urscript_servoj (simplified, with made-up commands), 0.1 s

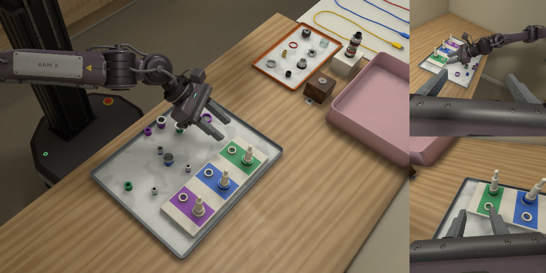R joints 41 26 -59 79 -13 -40 -118, 683 -51 67, 75 22 -62, 29 -96 1, 42. L joints 71 64 -59 90 -65 45 -124, 535 185 316, 7 -89 -45, -96 -18 21, 110. Torso joints 811. Camera 952 -529 790, -32 49 -81, 81 59 4
right: servoj([0.7180, 0.4462, -1.0359, 1.3857, -0.2259, -0.7011, -2.0659])
right: rq_move(158)
left: servoj([1.2314, 1.1114, -1.0365, 1.5671, -1.1416, 0.7781, -2.1616])
left: rq_move(0)
set_torso([0.811])

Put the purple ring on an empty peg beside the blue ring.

right: servoj([0.6718, 0.4858, -1.0836, 1.5116, -0.1854, -0.7420, -2.0687])
left: servoj([1.2320, 1.1100, -1.0375, 1.5654, -1.1420, 0.7777, -2.1621])
